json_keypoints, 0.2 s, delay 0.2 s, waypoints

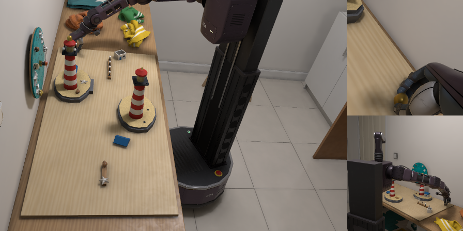R 614 -385 24, 0 1 -100, 100 -4 0, 13, tips 13 28 104, 20 53 105, 5 54 105, -8 33 53, -17 33 48. Base. Camera 1035 1194 1032, -44 -63 -64, -88 44 17
{"arm": {"points": [613.9, -385.9, 144.4, 597.3, -384.6, 24.4, 630.4, -385.9, 24.3], "thumb": [12.6, 27.5, 104.0], "index": [20.1, 52.6, 105.0], "middle": [4.9, 53.8, 104.8], "ring": [-8.2, 33.5, 53.4], "little": [-17.4, 32.6, 48.1]}, "base": [0.0, 0.0, 0.000]}

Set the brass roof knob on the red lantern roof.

{"arm": {"points": [614.2, -384.8, 148.7, 604.0, -384.2, 28.7, 624.0, -385.0, 28.7], "thumb": [13.8, 42.1, 98.8], "index": [18.9, 45.3, 102.6], "middle": [4.6, 47.0, 102.1], "ring": [-8.1, 33.4, 50.3], "little": [-17.1, 32.7, 44.4]}, "base": [0.0, -0.1, 0.000]}
